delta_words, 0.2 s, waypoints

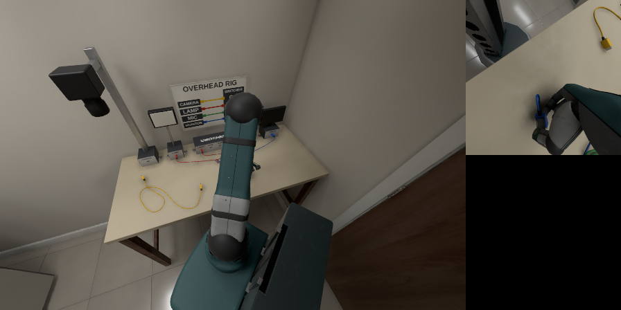R 103 754 560, 58 74 34, -72 66 -20, 1, tips 18 34 107, 19 55 108, 6 45 63. Base. Head -59 47. Camera 1629, 0 73 69, 100 0 0

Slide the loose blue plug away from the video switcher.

R right 14 up 8 away 2 tipnear 1 ccw 1 close 1t502520487i504482487m500500500 B500500500
